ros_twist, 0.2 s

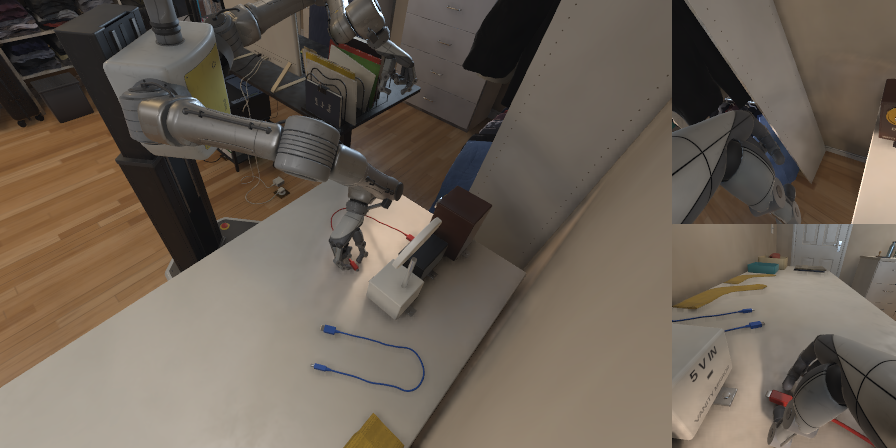R 577 -316 6, 33 -39 -86, -76 -65 0, 12, tips 16 31 122, 18 71 124, 7 47 80, -11 43 71. L 650 124 296, 4 -17 -98, -97 -24 0, 16, tips 16 -28 122, 18 -73 123, 7 -47 80, -11 -44 71. Base. Camera 544 -833 763, -3 66 -75, 99 10 4

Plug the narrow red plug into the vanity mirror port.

right_twist: {linear: {x: 0.000, y: 0.000, z: 0.000}, angular: {x: 0.00, y: 0.00, z: 0.00}}
right_gripper: {position: 0.012}
right_thumb: {thumb_x: 0.003, thumb_y: 0.011, thumb_z: 0.000}
right_index: {index_x: 0.003, index_y: -0.009, index_z: 0.000}
right_middle: {middle_x: 0.000, middle_y: 0.000, middle_z: 0.000}
right_ring: {ring_x: 0.000, ring_y: 0.000, ring_z: 0.000}
left_twist: {linear: {x: 0.000, y: 0.000, z: 0.000}, angular: {x: 0.00, y: 0.00, z: 0.00}}
left_gripper: {position: 0.015}
left_thumb: {thumb_x: 0.000, thumb_y: 0.000, thumb_z: 0.000}
left_index: {index_x: 0.000, index_y: 0.000, index_z: 0.000}
left_middle: {middle_x: 0.000, middle_y: 0.000, middle_z: 0.000}
left_ring: {ring_x: 0.000, ring_y: 0.000, ring_z: 0.000}
cmd_vel: {linear: {x: 0.000, y: 0.000}, angular: {z: 0.00}}
